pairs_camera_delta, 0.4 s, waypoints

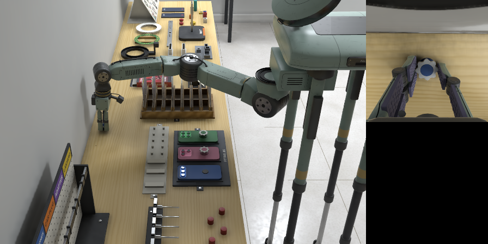R -339 7 1972, -6 83 56, 0 -56 83, 36. Base. Camera 1120, -1 -83 -55

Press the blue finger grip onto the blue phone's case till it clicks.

position x=+15 y=-21 z=-28 grip=-10
